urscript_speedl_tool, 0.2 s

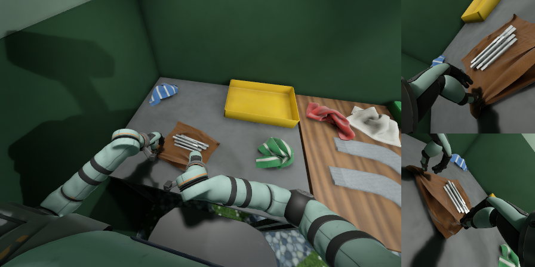R -32 519 226, 0 99 14, 4 -14 99, 0, tips 11 39 105, 18 40 105, 3 37 105. L -193 549 323, 0 100 0, -32 0 -95, 22, tips 13 -22 104, 18 -57 105, 3 -57 105. Base. Head 14 49. Camera 1381, -2 81 58, 100 2 0

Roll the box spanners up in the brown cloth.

speedl(in_tool([0.000, 0.000, 0.000, 0.00, 0.00, 0.00]), a=5) # right
rq_move(253) # right
set_thumb([0.000, 0.000, 0.000]) # right
set_index([0.000, 0.000, 0.000]) # right
set_middle([0.000, 0.000, 0.000]) # right
speedl(in_tool([0.040, 0.026, 0.006, 0.20, 0.03, 0.16]), a=5) # left
rq_move(150) # left
set_thumb([0.000, 0.026, 0.000]) # left
set_index([0.000, -0.025, 0.000]) # left
set_middle([-0.002, -0.023, -0.003]) # left
set_base([0.000, 0.000, 0.00])
set_head([0.00, 0.00])
